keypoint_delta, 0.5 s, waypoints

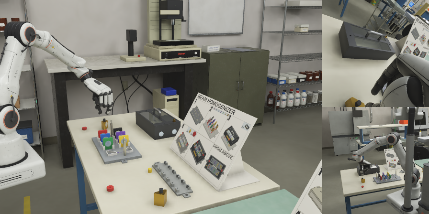R -319 514 1651, 1 100 -1, 95 -1 -30, 8, tips 22 45 177, 22 88 178, 9 61 105, -14 57 94, -30 55 84. Camera 625, 0 29 96, 100 0 0

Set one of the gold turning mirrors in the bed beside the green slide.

R499521511494500503504500506t500500500i500500500m500500500r500500500l500500500
